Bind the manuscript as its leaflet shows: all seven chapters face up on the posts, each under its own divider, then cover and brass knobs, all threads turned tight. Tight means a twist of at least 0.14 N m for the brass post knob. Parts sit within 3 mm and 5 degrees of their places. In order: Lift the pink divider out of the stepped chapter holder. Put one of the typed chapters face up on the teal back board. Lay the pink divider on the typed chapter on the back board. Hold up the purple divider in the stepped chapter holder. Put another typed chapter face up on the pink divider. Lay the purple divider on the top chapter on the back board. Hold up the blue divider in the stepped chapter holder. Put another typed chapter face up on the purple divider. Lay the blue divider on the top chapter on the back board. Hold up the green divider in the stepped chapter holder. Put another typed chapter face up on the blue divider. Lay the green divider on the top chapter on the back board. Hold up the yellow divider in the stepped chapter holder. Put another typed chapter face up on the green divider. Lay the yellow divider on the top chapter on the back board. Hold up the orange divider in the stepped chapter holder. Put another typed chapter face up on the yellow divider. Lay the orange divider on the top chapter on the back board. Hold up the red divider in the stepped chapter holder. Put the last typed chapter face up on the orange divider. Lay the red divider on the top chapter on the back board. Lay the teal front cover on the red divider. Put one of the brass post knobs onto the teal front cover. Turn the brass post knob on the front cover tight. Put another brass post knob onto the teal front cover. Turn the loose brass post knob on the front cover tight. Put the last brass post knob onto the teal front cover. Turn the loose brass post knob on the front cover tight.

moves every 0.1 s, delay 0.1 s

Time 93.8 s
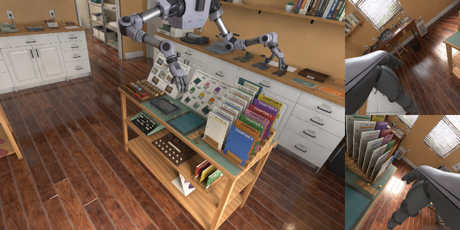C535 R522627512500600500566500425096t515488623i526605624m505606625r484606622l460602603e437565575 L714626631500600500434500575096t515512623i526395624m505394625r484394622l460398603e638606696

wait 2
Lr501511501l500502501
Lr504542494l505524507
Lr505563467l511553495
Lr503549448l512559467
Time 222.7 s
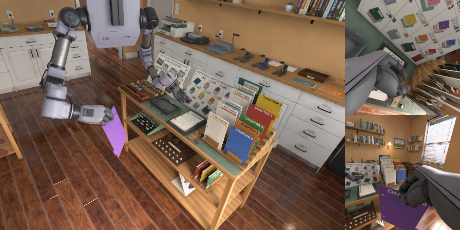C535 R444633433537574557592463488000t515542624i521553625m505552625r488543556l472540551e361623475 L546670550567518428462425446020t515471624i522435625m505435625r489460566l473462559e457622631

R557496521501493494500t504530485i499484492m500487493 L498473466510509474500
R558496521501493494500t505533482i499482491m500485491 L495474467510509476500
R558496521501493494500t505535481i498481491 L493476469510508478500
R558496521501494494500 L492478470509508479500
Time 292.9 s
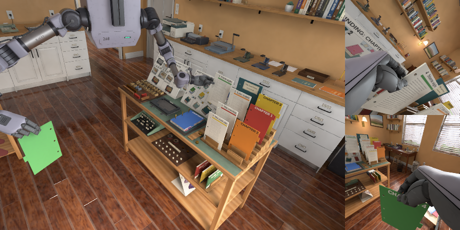C535 R373638408532585541591485461000t515542624i521554625m505552625r488543556l472541550e316588472 L582642564578503438438490422000t514458624i521446625m505446625r488458557l473461552e497613637

L473527501481499520500i498519491r500499499l500499499
L474528500480499521500
L474529499480499522500
L474529499480500522500
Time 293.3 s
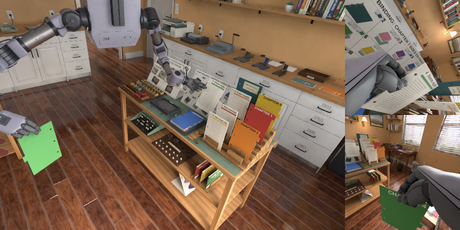C535 R373638407532585541591485461000t515542624i521554625m505552625r488543556l472541550e316588472 L572652565578508438447457427000t514458624i521446625m505446625r488457556l472460551e486614640

L475528500481500521500
L474529500481500522500
L474529499481500522500
L474529499480500522500
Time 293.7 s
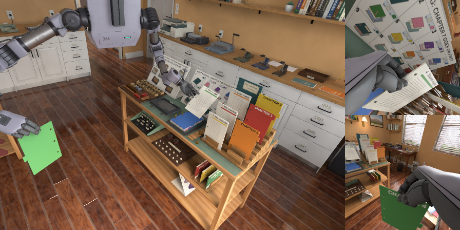C535 R373638407532585541591485461000t515542624i521554625m505552625r488543556l472541550e316588472 L560666564574516435470421446000t514458624i521446625m505446625r488457556l472460551e478612643

L475528500481500521500
L475528501481500522500
L476528500482500521500
L480529500484500518500
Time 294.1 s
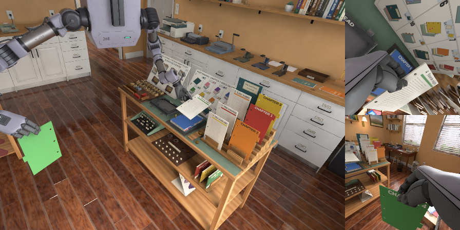C535 R373638407532585541591485461000t515542624i521554625m505552625r488543556l472541550e316588472 L549678564569519431498404471000t514458624i521446625m505446625r488457556l472460551e474609646

L485530500488500513500
L492529501494501507500
L497526500498501503500
L500519500
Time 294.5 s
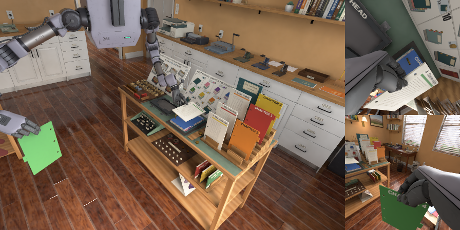C535 R373638407532585541591485461000t515542624i521554625m505552625r488543556l472541550e316588472 L543690564566520428513402485000t514458624i521446625m505446625r488457556l472460551e471611644

L500510501
L500504501
hold
hold
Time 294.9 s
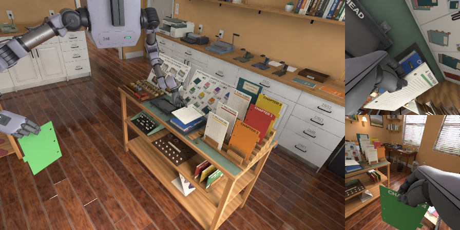C535 R373638408532585541591485461000t515542624i521554625m505552625r488543556l472541550e316588472 L543694564566521428514402485000t514458624i521446625m505446625r488457556l472460551e469614642

L500500500
Lt507466481
L500501500
L500503500501500500500
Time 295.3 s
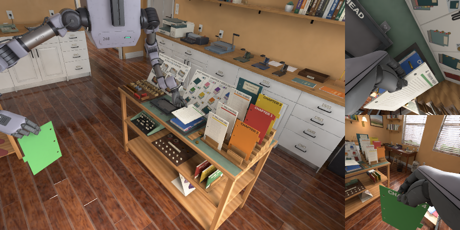C535 R373638407532585541591485461000t515542624i521554625m505552625r488543556l472541550e316588472 L543694564566521428514402485000t515458624i521446625m505447625r488457556l472460551e469614642

L500504500502500501500
L500504500503500501500
L500505500
L500505500502500500500
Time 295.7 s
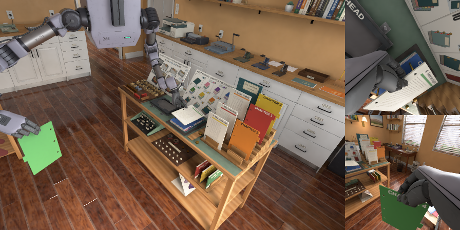C535 R373638407532585541591485461000t515542624i521554625m505552625r488543556l472541550e316588472 L543696564566523428515403482000t515458624i521446625m505447625r488457556l472460551e469615641

L500505500502500501500
L500505500503500502500
L500505500503500503500
L501504500504500504500
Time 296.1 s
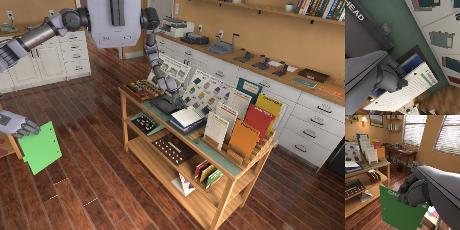C535 R373638407532585541591485461000t515542624i521554625m505552625r488543556l472541550e316588472 L543699564565527429516404478000t515458624i521446625m505447625r488457556l472460551e468616639

L501504500506500506500
L501503499508500507500
L501503499508500508500
L501503499507500507500
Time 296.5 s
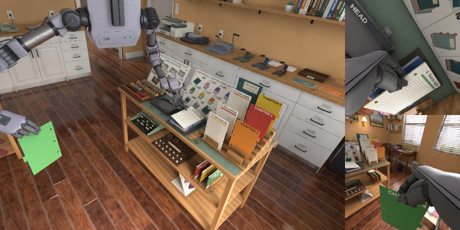C535 R373638407532585541591485461000t515542624i521554625m505552625r488543556l472541550e316588472 L543700564562539432524408469000t515458624i521446625m505446625r488457556l472460551e471617638

hold
Li498520490
L499500500
hold
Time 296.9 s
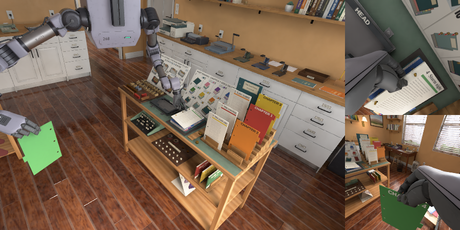C535 R373638407532585541591485461000t515542624i521554625m505552625r488543556l472541550e316588472 L543701564561545434528411465000t515457624i521446625m505446626r488457556l472460551e473618637

Lt505474488i499516493m500515492
Lt502491497i500505498m500505498
Lt500501500i500499500m500499500
hold
Lm500500499
Lt500500499i500500499m500500499
Lt500502499i500498499m500498499
Lt500507500i500495500m500495500r500501503l500501502
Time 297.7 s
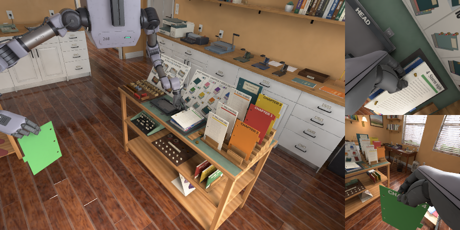C535 R373638407532585541591485461000t515542624i521554625m505552625r488543556l472541550e316588472 L543701564560545434528411465001t515460624i521443626m505443626r488457556l472460551e473618637

Lt500507500i500495500m500496499r500501505l501502505
Lt500504501i500498500m500499500r500501505l501502506
Lr500501505l500501505
Lr500501505l500500503
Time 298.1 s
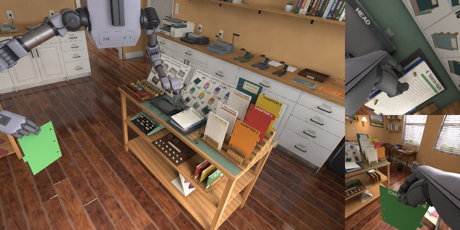C535 R373638407532585541591485461000t515542624i521554625m505552625r488543556l472541550e316588472 L543701564560545434528411465013t515466624i522438625m505439625r488458560l473462556e473618637

R501500501 Lr500501504l500500502
R509499503500499499500 L500499500m500501499
R519499507500498498500 L500497501
R531498511501496497500 L496497504m500501499
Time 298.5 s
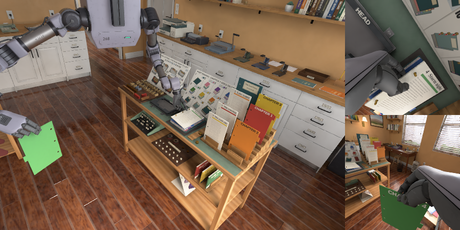C535 R374638408532585541591484461000t515542624i521554625m505552625r488543556l472541550e316588472 L543701564560545434528411465012t515466624i522438625m505440626r489460565l473462559e473618637

R538498514501495496500 L492498509i500501500
R547497517501494495500 L488497512i500502500m500501500
R554496520501494494500 L488493512
R559496522502493494500 L494480507500500499500
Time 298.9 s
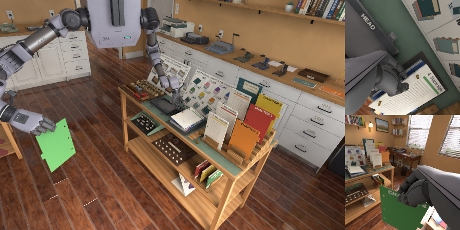C535 R389637413534583544592480468000t515542624i521554625m505552625r488543556l472541550e321595472 L540700567561545435529411465011t515466624i522439625m505440625r489460566l473462559e471616640

R558496522502493494500 L501468499502502495500t500502500i500498500m500498500
R559496521501493494500 L510460484505507483500t500505500i500495500m500494500
R558496521501493494500 L516458471508511470500m500495500
R557495520501493494500 L516460462510513464500
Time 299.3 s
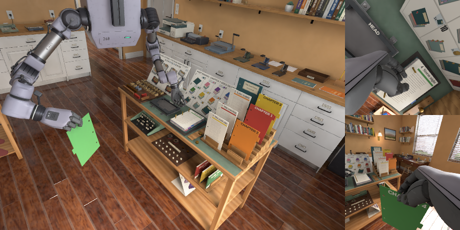C535 R414636422536579550593473476000t515542624i521554625m505552625r488543556l472541550e336610473 L540688567562541433518410461015t515468624i522438625m505438625r489460566l473462559e470611644

R558495521501493494500 L513463461511512464500
R559496522502493494500 L508470468510510470500
R557497521502493494500 L504477474508508477500
R557496521501493494500 L501476471508508476500
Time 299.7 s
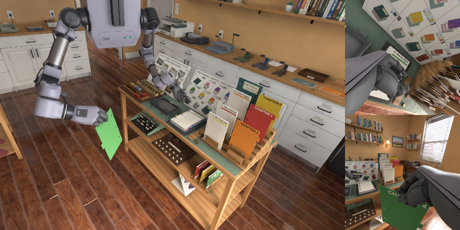C535 R438634431537575555593465485000t515542624i521554625m505552625r488543556l472541550e359623475 L545672552565520427468420449020t515471624i522435625m505435625r489460566l473462559e459620633

R558496521501493494500t503524490 L498472465510509473500
R558496521501493494500t504527488i499484493m500483489 L496473466510509475500
R558496522501493494500t504531485i499483492m500481487 L494476469510508477500
R559495522501494494500t505534482i498481491m500480486 L493478470510508478500
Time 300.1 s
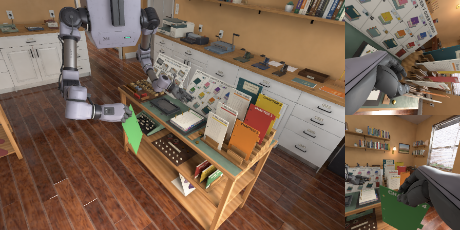C535 R463632439537571560590457494000t515542624i521554625m505551625r488543556l472541550e384627478 L544661539561508422438443446020t515471624i522435625m505435625r489460566l473462559e455625625

R557496521501494495500 L491479468510508478500
R558496521501493494500 L488478464511509477500
R558496521501493494500 L486478463512508476500
R558495521501493494500 L486481466511507478500
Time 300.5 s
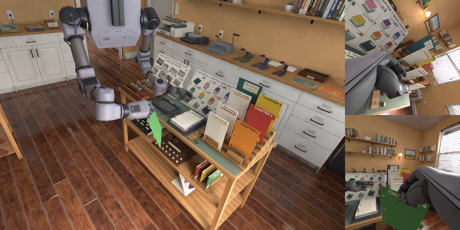C535 R487630448537566565587450502000t514542624i521554625m505551625r488543556l472541550e408623482 L540652525554501416419475447020t515471624i522435625m505435625r489460566l473462559e455629617

R557495521501494494500 L486485469510507481500
R552496519500495495500 L483484464511508478500
R543497515500495496500 L478482456514509473500
R532498511500496497500 L475483453516509472500
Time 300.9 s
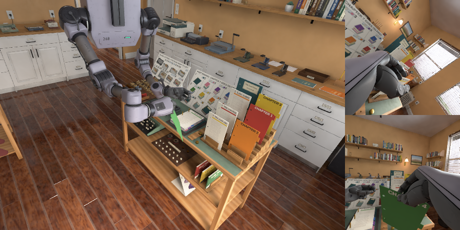C535 R511628457535562570582443510000t514542624i521554625m505551625r488543556l472541550e425612482 L533644511546499411412510454020t515471624i522435625m505435625r489460566l473462559e455632610

R525498508500498497500 L475485454515508473500
R513500504 L481490466511506479500
L488494478507504487500
R500500500t505531484i499482491m500482487 L494497491504503494500
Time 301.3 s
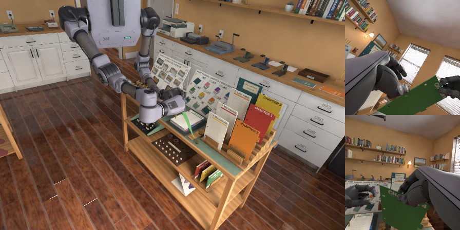C535 R522628461534560572579440513000t514542624i521554625m505551625r488543556l472541550e433602479 L523638493538502407419550468020t515471624i522435625m505435625r489460566l473462559e456635600

Rt504523490i499486494m500485490
hold
hold
Rt503524489 L505501495502503505500
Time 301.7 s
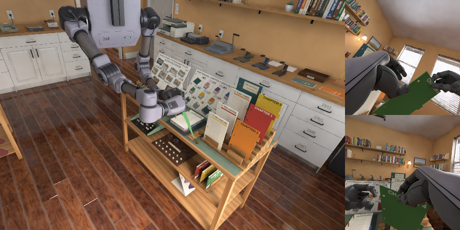C535 R522628461535561572579440513000t515542624i521554625m505551625r488543556l472541550e433603479 L521637490535503407421555472020t515471624i522435625m505435625r489460566l473462559e457636600

L511502489504506509500
L513502484504507509500
L511503481504505508500
L508504481503503505500
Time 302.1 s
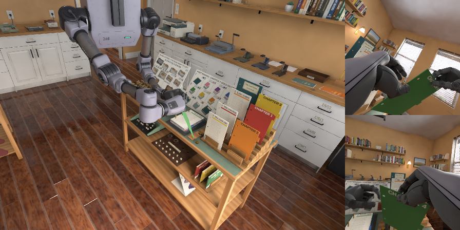C535 R522628461535561572579440513000t515542624i521554625m505551625r488543556l472541550e433603479 L524638486528510405415548480020t515471624i522435625m505435625r489460566l473462559e460636599

L504503484501501502500t500498500i500501500m500501500
L502501491t500494500i500504500m500505500
hold
Lt500495500i500504500m500505500
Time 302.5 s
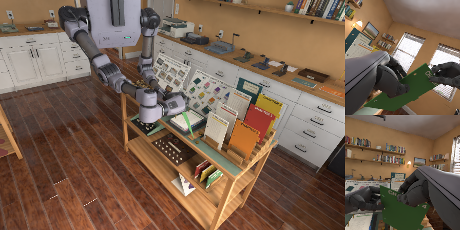C535 R522628461535561571579440513000t515542624i521554625m505551625r488543556l472541550e433603479 L526640480525513404412545483019t515470624i522436625m505436625r489460566l473462559e462637594

Lt500496500i500504500m500505500
Lt500496500i500504500m500505500
Lt500496500i500505500m500505500
Lt500495500i500505500m500505500
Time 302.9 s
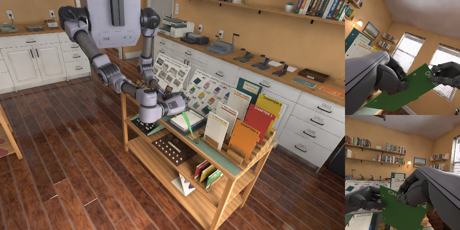C535 R522628461535561572579440513000t515542624i521554625m505551625r488543556l472541550e433603479 L526640480525513404412545483005t515463624i521442625m505444625r489460566l473462559e462637594

Lt500495500i500505500m500504500
Lt501494498i500503499m500503498
Lt503480491i499509496m500509494r500500498l500500498
Lt505468483i499515493m500515491r500500497
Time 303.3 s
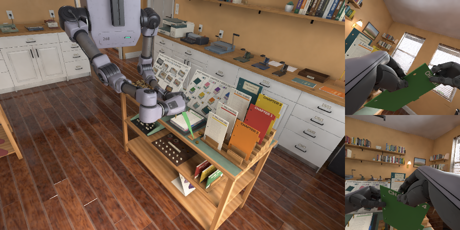C535 R522628461535561572579440513000t515542624i521554625m505551625r488543556l472541550e433603479 L526640480525513404412545483000t515460625i521447625m505447626r489460566l473462559e462637594

Lt505466480i499517491m500517489l500500497
Lt505467481m500518489r500500497
Rt502518493i499489496m500489494 Lr500500497l500500498
Rt501506498i500496499m500496498 Ll500500498
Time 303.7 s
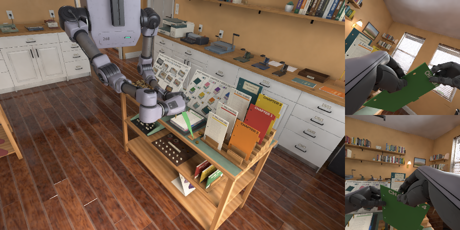C535 R522628461535561572579440513000t515542624i521554625m505551625r488543556l472541550e433603479 L526640480525513404412545483000t514457623i521447625m505447625r489460562l473462556e462637594

Rt500499500i500500499m500501500 Lr500499497l500500498
Ri500500499
Ri500501500 Lt506468482r500499497l500499498
Rt500500499m500501500
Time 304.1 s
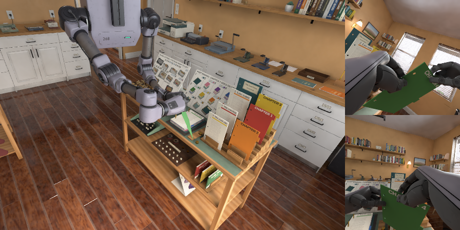C535 R522628461535561572579440513000t515540625i521556625m505553625r488543556l472541550e433603479 L526640480525513404412545483000t514457623i521447625m505447625r488459558l473462554e462637594

Rt500497500i500502500m500503500
Rt500492499i501506499m500507499r500499503l500499503 Lr500499499l500499499
Rt500492500i501507499m500507500r500497506l500499504
Rt500495500i500504500r500497507l500499504
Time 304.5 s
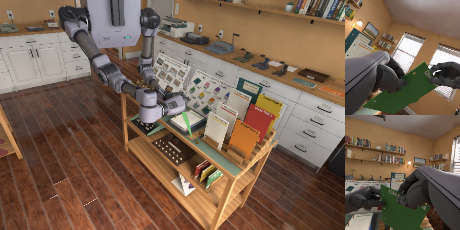C535 R522628461535561572579440513006t515537624i522559625m505556625r488543557l472541551e433603479 L526640480525513404412545483000t514457623i521447625m505448625r488458556l473461552e462637594

Rt500499500i500500501r500498506l500499504
Ri500498500r500500504l500499504
R500499499i500498500l500499504 L500501501
R497495494l500499503 L501504506
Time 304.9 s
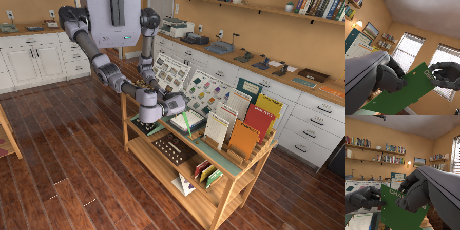C535 R522628461535561572579440513014t515532624i522562626m505561625r489540565l473539557e433603479 L526640480525513404412545483000t514457623i521447625m505448625r488457556l472460552e462637594

R494491488r500500501 L503507513499500502500
R487488482500500501500 L507510524496499509500
R479487478500501502500 L511511534492497517500
R464493478500504503500 L515514544488495526500
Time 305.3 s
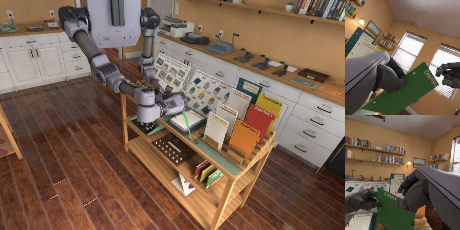C535 R519624456534561572579440513014t515532624i522561625m505561625r489540566l473538559e431602476 L528642485525512404410540482000t514457623i521447625m505448625r488457556l472460552e463637599

R450502481499506504500 L517515548485494532500
R442507482499507506500 L517516549484493534500
R439507480499507506500 L515518546485493532500
R439507480500507506500 L512516536488493526500
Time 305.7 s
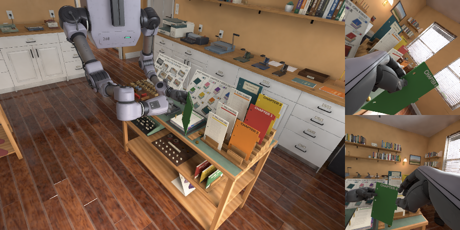C535 R500624448536564568583445507014t515532624i522561625m505561625r489540566l473538560e418614477 L535648504528506404404495472000t514457623i521447625m505448625r488457556l472460552e463633612

R438507480500507506500 L509514531490493522500
R438507480499507507500 L508516532490492522500
R438507480499507507500 L508520537488491525500
R439507481499507506500 L508523539488491527500
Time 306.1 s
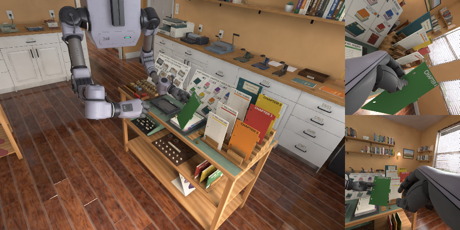C535 R474626439537569562588453498014t515532624i522561625m505561625r489540566l473538560e396623476 L540654519535502406415458468000t514457623i521447625m505448625r488457556l472460552e462628621

R439507480499507506500 L507523538488490527500
R439507480499507506500 L504521532490491523500
R439507480499507506500 L502520528491491520500
R439507480499507506500 L502524533490489523500
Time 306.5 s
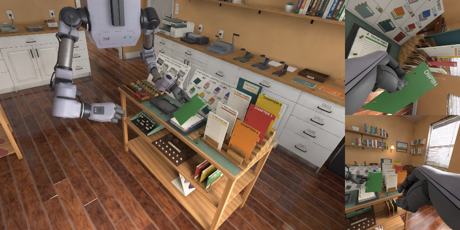C535 R448629431537573557592461490014t515532624i522561625m505561625r489540566l473538560e370623473 L543663534545502411441426468000t514457623i521447625m505448625r488457556l472460552e463623631

R440507480499507506500 L501529540489487528500
R440507481499507506500 L498534544488485531500
R440507480499508507500 L496536544488484531500
R440507480499508507500 L496534538490485527500
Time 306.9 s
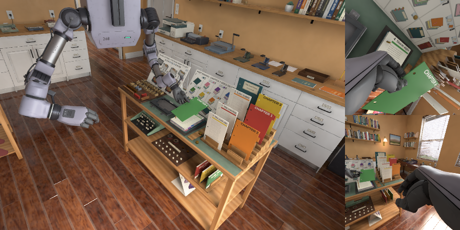C535 R422632423537577552593469480014t515532624i522561625m505561625r489540566l473538560e344614471 L544675550558509419479405475000t514457623i521447625m505448625r488457556l472460552e467616640

R440507480499507506500 L498530529493488521500
R439507480499507506500 L499527516496493512500
R441506480499507506500 L499524507499497505500
R445506482499507506500 L499516501
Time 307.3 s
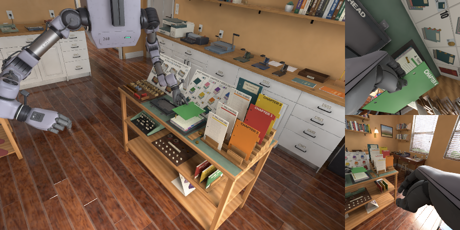C535 R397636415535581547593478470014t515532624i522561625m505561625r489540566l473538560e325600472 L544689563566520428513402485000t514457623i521447625m505448625r488457556l472460552e471612644

R452505484499506505500 L500509500
R463504488499504504500
R474503492499503503500
R486502496 L501500500
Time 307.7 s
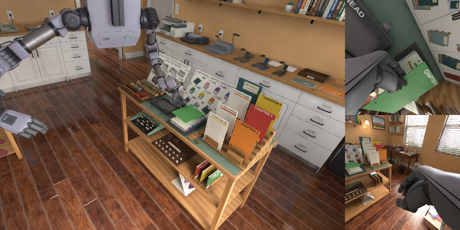C535 R376638409533584543591484462014t515532624i522561625m505561625r489540566l473538560e317590472 L543694564567521428514402485000t514457623i521447625m505448625r488457556l472460552e469614641

hold
hold
hold
R500500499
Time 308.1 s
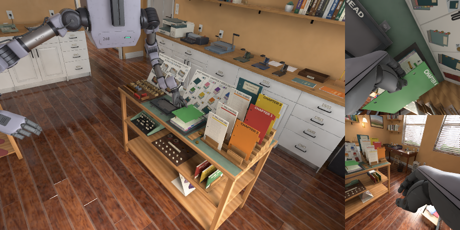C535 R373638408532585542591485461014t515532624i522561625m505561625r489540566l473538560e317588472 L544694564567521429514402485000t514457623i521447625m505448625r488457556l472460552e469614641

hold
hold
L500499499
hold
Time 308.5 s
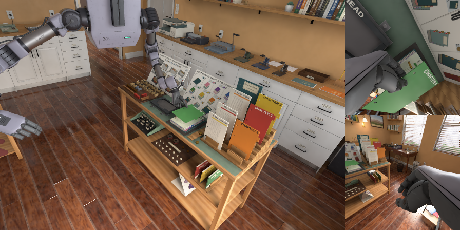C535 R373638407532585542591485461014t515532624i522561625m505561625r489540566l473538560e317588472 L544694564567521429514402485000t514457623i521447625m505448625r488457556l472460552e469614641

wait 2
L500501501t507468482i499518491m500518489l500499499
L500502501501501500500
L500503500502501500500
L500504500503501499500
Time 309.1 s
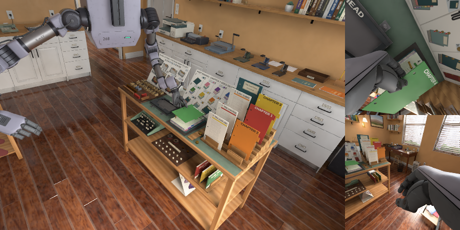C535 R373638407532585542591485461014t515532624i522561625m505561625r489540566l473538560e317588472 L543694564566521428514402484000t515457623i521447625m505448624r488457556l472460551e469615641

L500505500504501499500
L500505500504501500500
L500505500503500501500
L500505500502500501500
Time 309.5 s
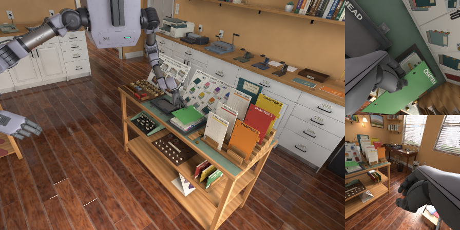C535 R373638407532585542591485461014t515532624i522561625m505561625r489540566l473538560e317588472 L543696564566524429513403479000t515457623i521447625m505448624r488457556l472460551e469616640

L500505500503500502500
L501504500505500504500
L501504499507500506500
L501504499508500507500
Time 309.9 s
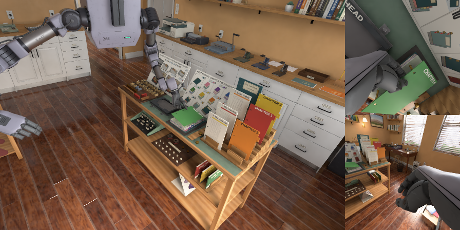C535 R373638407532585542591485461014t515532624i522561625m505561625r489540566l473538560e317588472 L543699564565530430516405474000t515457623i521447625m505448624r488457556l472460551e469617638

L501503499507500508500
L501503500506500507500
L500502500505500504500
hold
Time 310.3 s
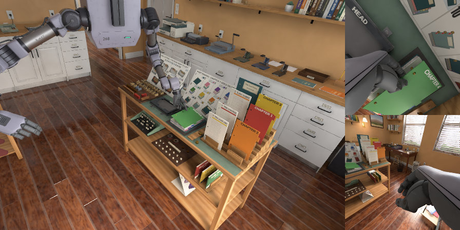C535 R373638407532585542591485461014t515532624i522561625m505561625r489540566l473538560e317588472 L544701564561543433525410465000t515457623i521447625m505448625r488457556l472460551e473618637

hold
Lt505469483
hold
Lt502483493i499510496m500510495
L500500500500500501500t501500500i500501500m500501500
Li500499500m500499500
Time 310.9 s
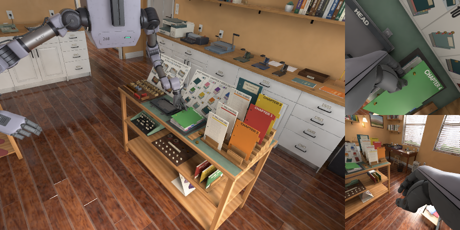C535 R373638407532585542591485461014t515532624i522561625m505561625r489540566l473538560e317588472 L543701564561545435526411463000t515457623i521447625m505448625r488457556l472460551e473619637

Lt500500499
Lt500500499i500500499m500500499
Lt500501499i500499499m500500499
Lt500504500i500496499m500496499
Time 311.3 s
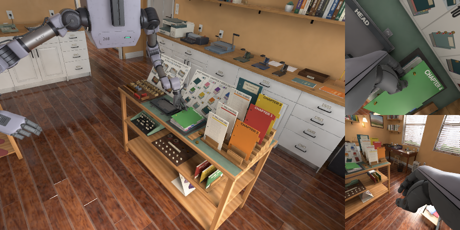C535 R373638407532585542591485461014t515532624i522561625m505561625r489540566l473538560e317588472 L543701564560546435527411463000t515459623i521445625m505446625r488457556l472460551e473619637

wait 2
Li500500501
Li500501500
Li500502500
L500499500i500501500m500500501
